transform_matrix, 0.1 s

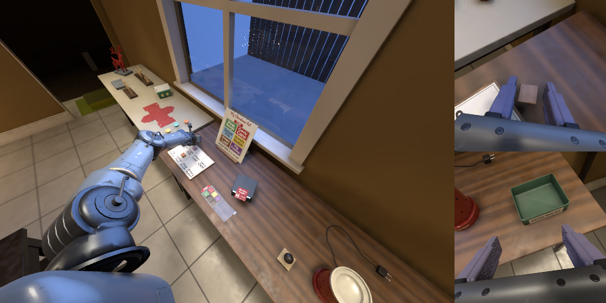R 371 -400 137, 71 -1 -71, -1 -100 0, 94. L 411 859 29, 40 58 -71, 82 -57 0, 42. Base. Head 59 51. Camera 199 66 838, 33 55 -77, 86 -51 0
right matrix: 0.709 -0.013 0.705 0.371 -0.007 -1.000 -0.011 -0.400 0.705 0.003 -0.709 0.137; gripper: 0.094
left matrix: 0.401 0.822 0.403 0.411 0.583 -0.569 0.580 0.859 0.706 0.002 -0.708 0.029; gripper: 0.042
base: 0.000 0.000 0.000
head: 1.031 0.882

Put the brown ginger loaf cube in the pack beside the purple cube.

left matrix: 0.400 0.823 0.403 0.411 0.582 -0.567 0.582 0.859 0.708 0.001 -0.706 0.030; gripper: 0.025
